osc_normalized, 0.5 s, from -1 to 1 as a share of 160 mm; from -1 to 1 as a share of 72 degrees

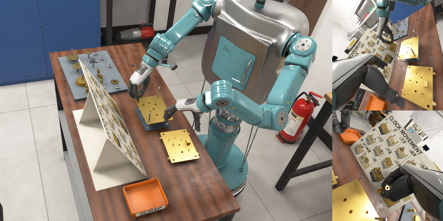R 569 -117 997, -1 -1 -100, 100 0 -1, 6, tips 15 35 124, 24 56 125, 6 56 125. L 559 122 1032, 0 0 -100, -42 91 0, 96, tips 15 12 123, 21 -106 124, 4 -106 125. Base. Camera 1267 646 1892, -55 -48 -68, -73 67 12

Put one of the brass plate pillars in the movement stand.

[-0.003, 0.423, 0.067, 0.001, 0.003, 0.005, 1.00, 0.000, 0.000, 0.000, 0.000, 0.000, 0.000, 0.000, 0.000, 0.000, 0.000, 0.000, 0.000, 0.000, 0.000, 0.000, -1.00, 0.000, 0.000, 0.000, 0.000, 0.000, 0.000, 0.000, 0.000, 0.000, 0.000, 0.000, 0.000]
